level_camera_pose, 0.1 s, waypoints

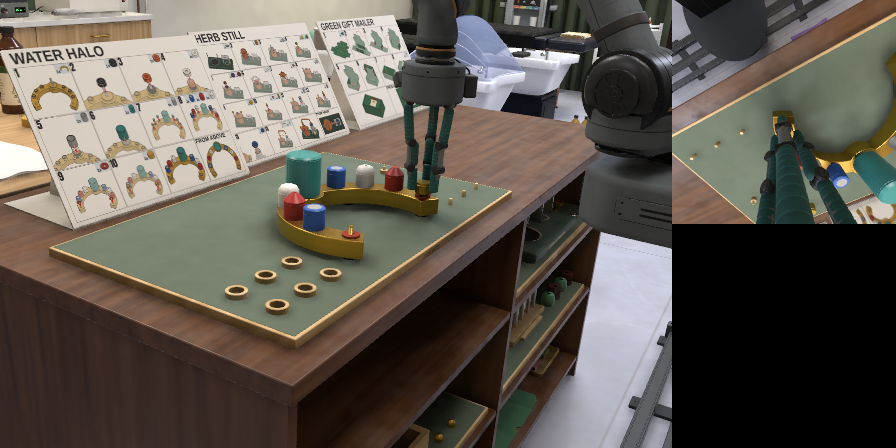R 165 351 1163, 0 100 -1, -30 -1 -95, 26. Base. Camera 426, 1 35 94, 100 -4 0
R541588541500600499470499405026 B500500500

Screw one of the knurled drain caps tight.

R541588541500600500429499429021
